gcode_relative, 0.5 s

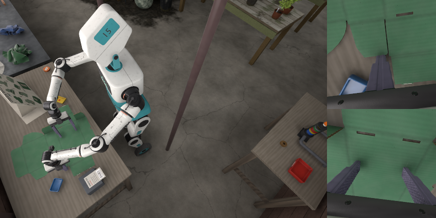R 509 -4 18, -1 38 -92, -100 -2 0, 100. L 601 251 12, 0 3 -100, -100 -3 0, 0. Base. Camera 279 771 1329, -34 -39 -85, -85 52 10

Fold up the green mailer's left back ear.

T1 G91 G1 X0.0 Y0.0 Z0.0 A0.0 B0.0 C0.0 S100.1
T2 G91 G1 X0.1 Y-2.6 Z20.7
M100 (base) 0.0 -0.2 0.0
